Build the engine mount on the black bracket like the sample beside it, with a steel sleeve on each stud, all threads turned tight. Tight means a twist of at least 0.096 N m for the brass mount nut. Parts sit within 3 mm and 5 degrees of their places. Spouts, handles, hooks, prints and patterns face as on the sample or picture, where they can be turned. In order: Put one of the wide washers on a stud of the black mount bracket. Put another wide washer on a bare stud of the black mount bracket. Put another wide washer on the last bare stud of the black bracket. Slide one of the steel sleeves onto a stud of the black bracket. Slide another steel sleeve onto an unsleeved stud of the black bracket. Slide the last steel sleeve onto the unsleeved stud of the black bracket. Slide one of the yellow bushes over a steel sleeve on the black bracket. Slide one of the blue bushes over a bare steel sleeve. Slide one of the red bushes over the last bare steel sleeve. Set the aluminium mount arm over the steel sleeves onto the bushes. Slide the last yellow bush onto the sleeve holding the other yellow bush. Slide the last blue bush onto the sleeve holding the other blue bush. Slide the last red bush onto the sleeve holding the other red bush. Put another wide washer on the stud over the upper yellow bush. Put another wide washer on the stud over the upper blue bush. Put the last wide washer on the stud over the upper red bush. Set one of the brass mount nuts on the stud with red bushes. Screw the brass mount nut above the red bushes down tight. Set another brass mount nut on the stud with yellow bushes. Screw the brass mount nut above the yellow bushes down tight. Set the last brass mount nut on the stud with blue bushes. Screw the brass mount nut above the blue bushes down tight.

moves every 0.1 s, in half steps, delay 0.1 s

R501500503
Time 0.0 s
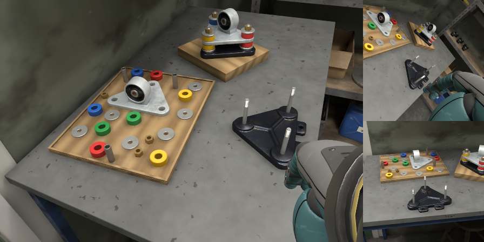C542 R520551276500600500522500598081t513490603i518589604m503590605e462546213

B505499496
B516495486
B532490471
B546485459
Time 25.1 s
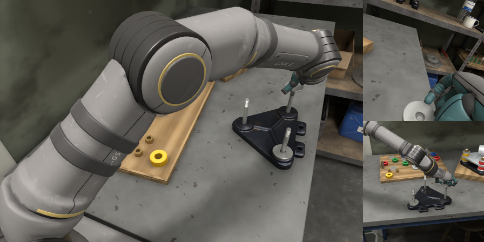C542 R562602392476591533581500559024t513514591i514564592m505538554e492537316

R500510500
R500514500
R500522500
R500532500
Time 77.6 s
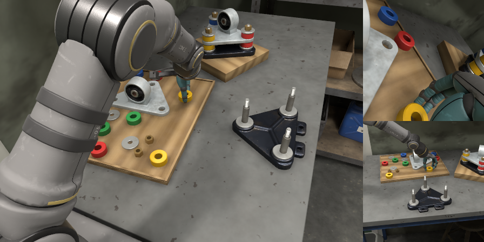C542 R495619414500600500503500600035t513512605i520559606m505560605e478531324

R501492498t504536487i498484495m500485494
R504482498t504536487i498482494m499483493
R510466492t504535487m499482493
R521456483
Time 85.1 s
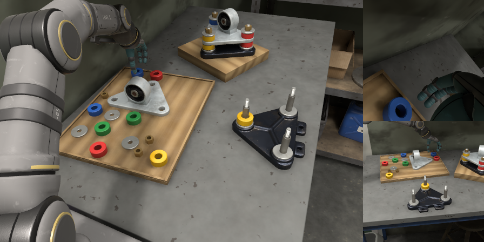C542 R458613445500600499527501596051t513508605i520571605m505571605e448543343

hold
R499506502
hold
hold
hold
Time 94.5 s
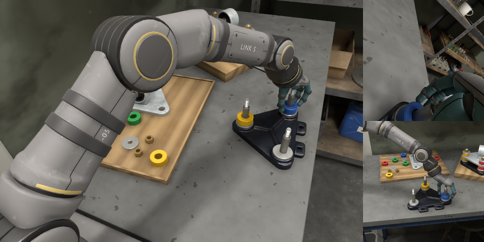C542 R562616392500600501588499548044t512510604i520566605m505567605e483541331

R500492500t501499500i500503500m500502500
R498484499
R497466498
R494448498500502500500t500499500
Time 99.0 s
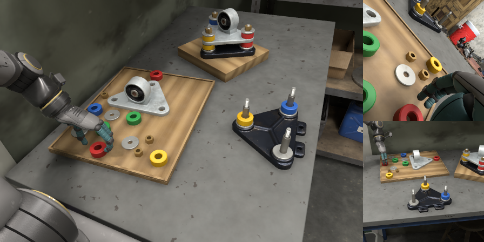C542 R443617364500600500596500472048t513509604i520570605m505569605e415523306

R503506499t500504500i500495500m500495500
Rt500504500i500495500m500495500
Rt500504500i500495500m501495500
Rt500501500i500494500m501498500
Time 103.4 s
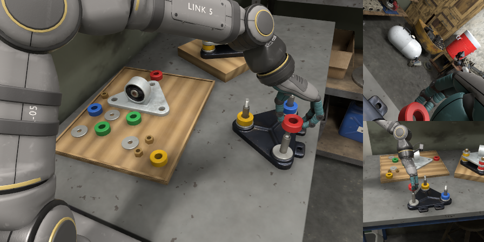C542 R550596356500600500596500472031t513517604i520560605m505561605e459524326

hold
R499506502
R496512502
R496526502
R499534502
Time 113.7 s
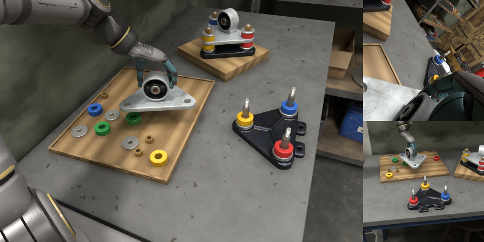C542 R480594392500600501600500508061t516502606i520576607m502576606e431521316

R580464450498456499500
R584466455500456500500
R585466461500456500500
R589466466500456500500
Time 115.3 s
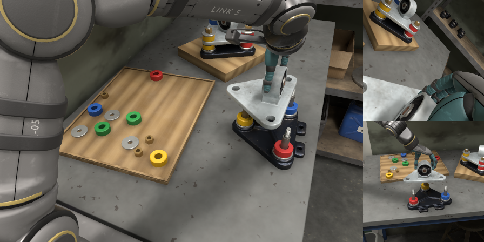C542 R544583375500600500542500591061t516502606i520576607m502576606e468520316

R528510502
hold
hold
hold
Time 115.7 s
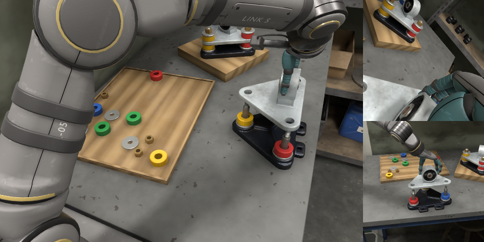C542 R551586376499600500534501594061t516502606i520576607m502576606e475525319

R500494500500498500500
hold
hold
hold
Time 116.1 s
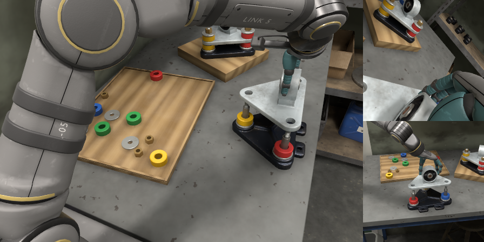C542 R551586376500600500534500594061t516502606i520576607m502576606e475525319

R498494499
hold
R497494498
R496494499
hold
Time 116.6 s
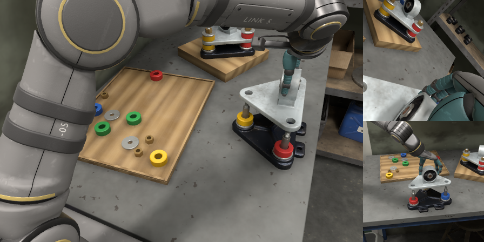C542 R551586376500600500533500594061t516502606i520576607m502576606e475525319

hold
hold
R502498497502498504500
R503502495504494508500
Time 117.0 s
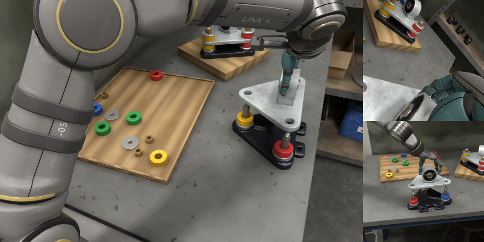C542 R550586376500600500533500594061t516502606i520576607m502576606e474525319

R505506496504494508500
R501508498
R500512500
R498518499
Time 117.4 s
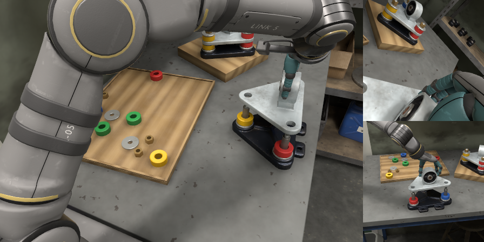C542 R551588376496600502531500595061t516502606i520576607m502576606e477526319

R500522500
R501522498
R498514499
R498506499
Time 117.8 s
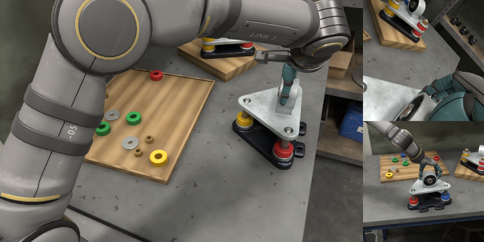C542 R551592376496600502531500595061t516502606i520576607m502576606e478527319

hold
R500496500
hold
hold
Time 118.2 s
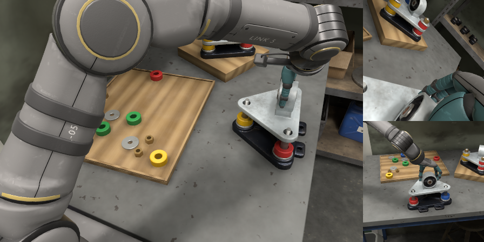C542 R551593376496600502531500595061t516502606i520576607m502576606e478527320

hold
R501494498
R501498498499500502500
R501502498
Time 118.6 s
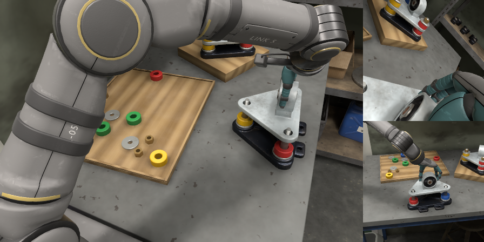C542 R551593376496600502531500595061t516502606i520576607m502576606e478527320

R500506500
R500506500
R500508500
R498508499
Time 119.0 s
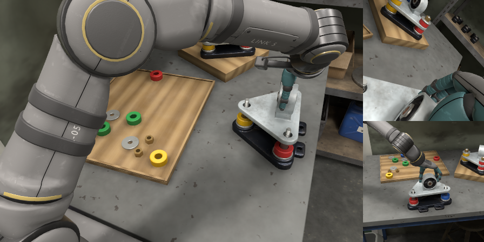C542 R551595376495600501531501595061t516502606i520576607m502576606e479528320

R498508499
R498508499
R500508500
R500508500
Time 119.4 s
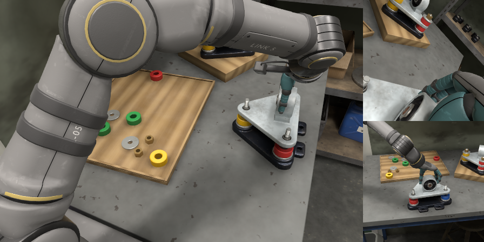C542 R551598376495600501531500595061t516502606i520576607m502576606e479528320

R501508498
R499508497
R499508497
R498508499
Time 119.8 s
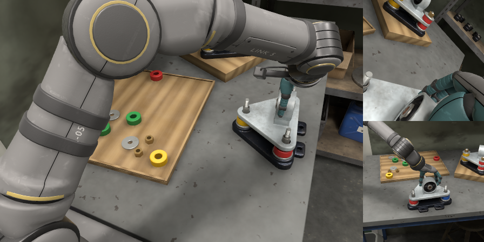C542 R551600376495600501531501595061t516502606i520576607m502576606e480529321

R500504500
R500500500
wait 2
R500500500t500521500i500490501m500491499
Rt501500500i500499500m500499500
R501498498t500499500i500501500m500501500
Rt500499500i500502500m500502500
Rt500499500i500502500m500502500
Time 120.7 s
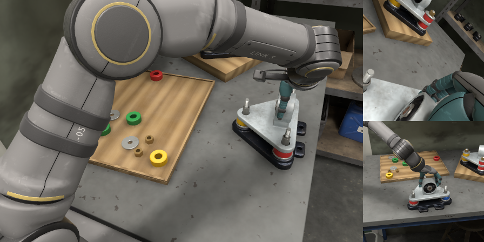C542 R551601376495600501531500595065t516500606i520577607m502577606e480529321

Rt500498500i500502500m499503500
Rt498494499i500505499m501510500
Rt498493498i500507498m502511499
Rt497493498i500507498
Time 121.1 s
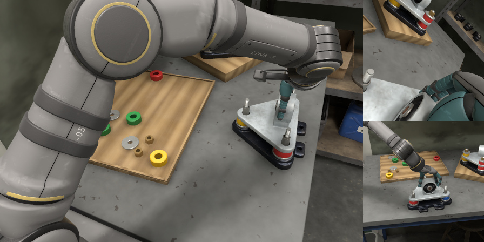C542 R551601375495600501531500595071t516497606i520580607m502581606e480529321

Ri500506498m502504499
Rt499497499
hold
Rt499499500m501500500
hold
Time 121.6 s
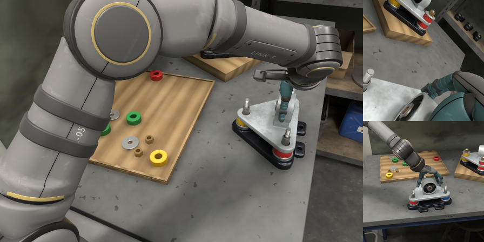C542 R551601376495600501531500595081t513490604i520586605m505590605e480529321

R502500501i500503499
hold
hold
hold
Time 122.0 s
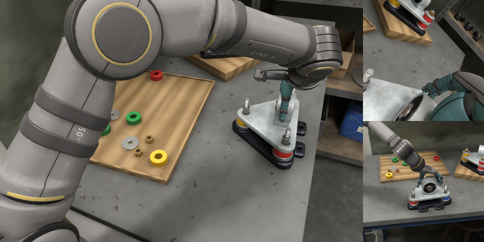C542 R551601376495600501531500595081t513490603i520589604m505590605e480530321

R500492500t500507501i500494501m500495500
R498482499t500512501i500488501m500489500
R498462499t500513501i500488501m500488500
R494448498i500489500m500488500e483488496
R477440494500492500500t500506499i500496500m500494500
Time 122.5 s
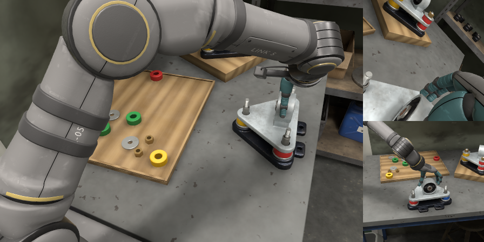C542 R551599376495600501531500595068t512499605i520578606m505581605e479529320

R452446489500484500500t500503498i500496500m500495500
R421472480499474497500t500499500
R398504472499468497500t501515499i500489499m500489498
R383530469499462497500t500501500i500501500m500499500
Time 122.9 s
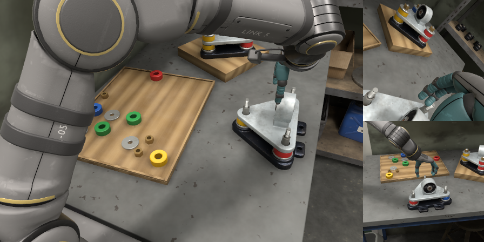C542 R544590374496600501523500597055t513505605i520573606m505573605e474524317

R379540468498460499500t501517498i500494500m500493499
R380544467498460499500t500496500i500503500m500503501
R380546467498460499500t500496500
R382546468500460500500i500503500
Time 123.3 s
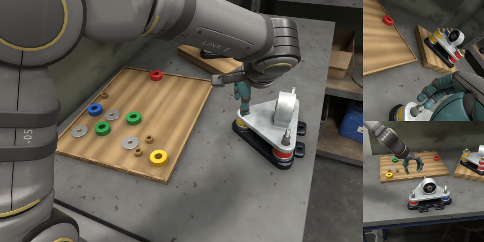C542 R524596368498600500501500600039t513516604i520568606m505567605e465516308

R380546469500460500500
R382544468500462500500
R382542468499462497500
R389540471499464497500
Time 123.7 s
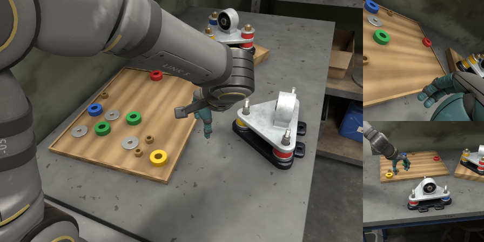C542 R503604362499600500477500597050t513508605i520571606m505570605e460513300

R402538474500466500500
R421536478499474502500
R439534483500480500500
R462530489500488500500
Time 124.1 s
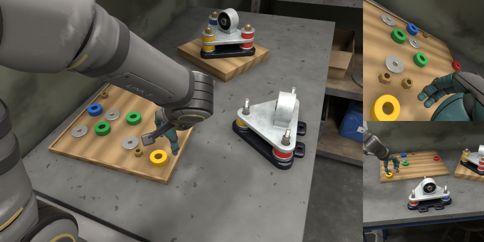C542 R485610357500600500458500591050t513508605i520571606m505571605e456512295

R479524495500492500500
R491514499
R497508501
hold
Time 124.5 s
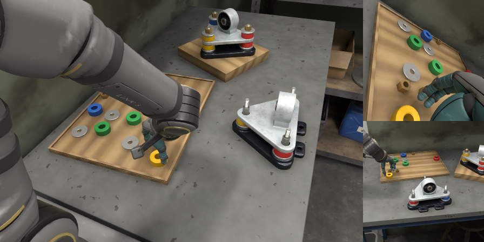C542 R479615356500600500452500588050t513508605i520571606m505571605e456512296

hold
hold
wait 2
R502512501t500506500i500496500m500495500
R502524501
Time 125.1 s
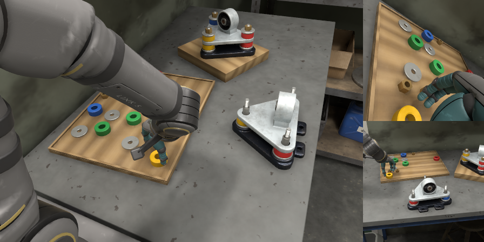C542 R479615356500600500452500588050t513508605i520571606m505570605e456512296

R502526501i500496500m500495500
R502516501t500505500i500495500m500495500
Ri500495500m500495500
Rt500504500i500495500m500495500
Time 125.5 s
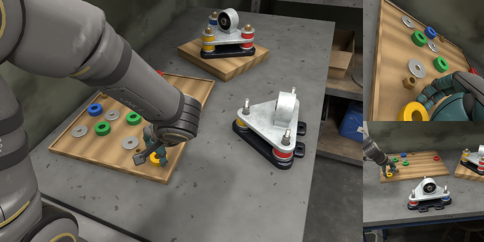C542 R479619356500600500452500588038t513515605i520565606m505564605e458513299

Rt500499500i500494500m500500499
Ri500497500m500501500
Rt501513498i500494499m500493498
Rt502527493i499490497m500487496
Rt502524494m500489497
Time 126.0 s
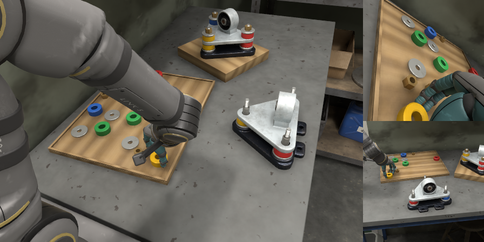C542 R479619356500600500452500588035t513514605i520561606m505563605e458513299

Rt502525493i498489497m500489496
R503492499
R504484501
R513468506500504500500
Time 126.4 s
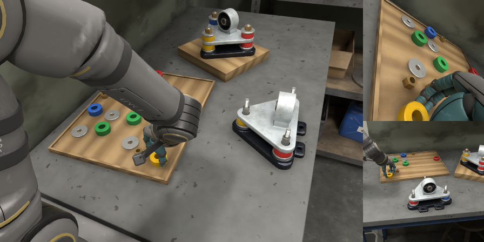C542 R479619356500600500452500588032t513517605i520561605m505561605e458513299

R525460512500510500500
R548456525500518500500
R570458536500524500500t502526492i499487497m500488496
R591458545500532500500m500487496
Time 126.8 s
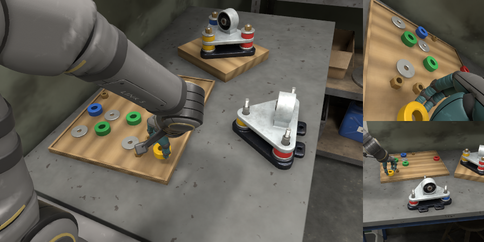C542 R483613358500600500457500590032t513517605i520561605m505561605e457512296

R603458551500536500500t502527491
R608456554500538500500
R610456555500540500500t502530489i497485496m499485495
R612456557502540501500t503532488i497483496m499483494
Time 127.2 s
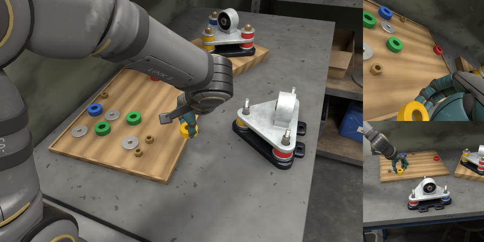C542 R500606366500600500476500597032t513517604i521561605m506562605e460513301

R610456555503540499500e523522552
R603460551501536498500i498483495
R594464547501532498500
R577474540501528498500
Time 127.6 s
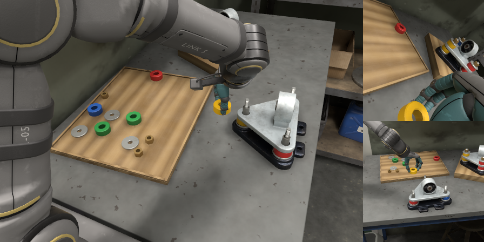C542 R519598376500600500499500600031t513518604i520561605m505561605e464517310

R563486531501524498500
R543500522501516498500
R527508514500510500500
R513510506
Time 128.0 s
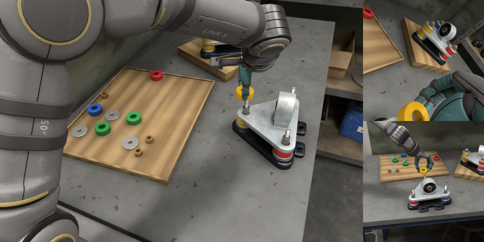C542 R531595382500600500514500599031t513517604i521561605m505561605e468521317

hold
hold
hold
hold
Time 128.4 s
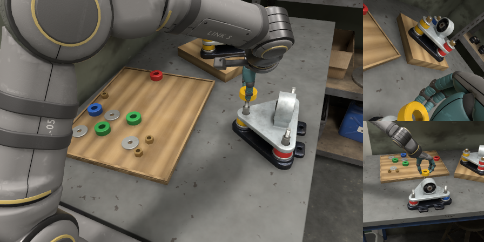C542 R532596383500600500516500599031t513517604i521561605m505561605e469522318

R500504500
R501510498
R499524497
R501534498
R500536500
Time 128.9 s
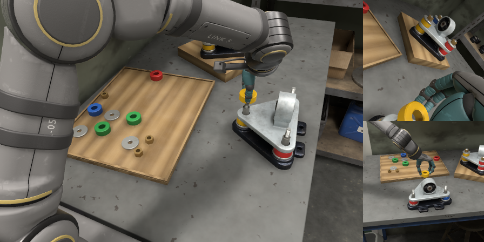C542 R532599382500600500516500599031t513517604i521561605m505561605e469522318

R500528500
R500522500
R500518500
R500520500
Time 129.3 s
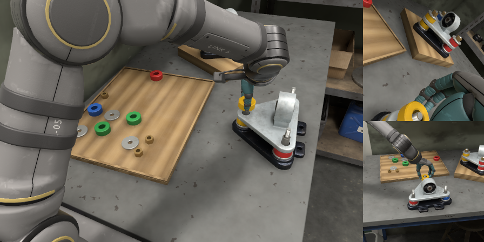C542 R532604382500600500516500599031t513517604i521561605m505561605e470524319

R500524500
R500526500
R500526500
R500522500
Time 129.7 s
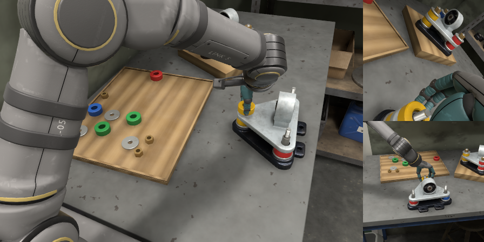C542 R532607382500600500516500599031t513518604i521561605m505561605e471525320

R500518500
hold
R500514500
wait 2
R500506500t501517496i498491499m500492498
R500500500500500500500t500500501i500499500m500499500
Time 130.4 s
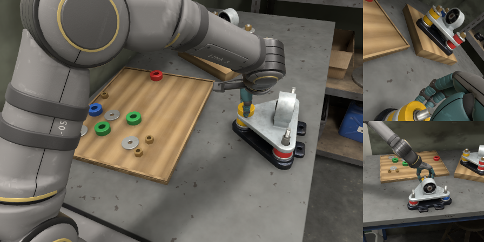C542 R532608382500600500516500599031t513517604i521561605m505561605e472525321

R500498500t500499500i500501500m500501500
Rt500499500i500501500m500501500
Rt500499499i500502500m500502500
Rt500498500i500503500m500502500
